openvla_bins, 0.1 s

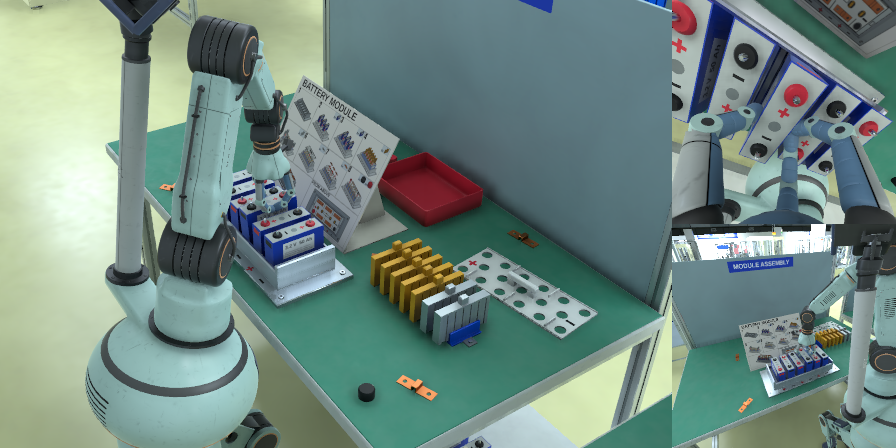R -149 -42 1890, 1 82 57, 55 48 -69, 27, tips 0 -35 146, 6 14 140, -6 13 140. Base. Camera 1153, 0 -83 -56

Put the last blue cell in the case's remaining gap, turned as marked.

129 130 130 127 127 129 21 128 128 128 128 128 128 128 128 128 128 128 128
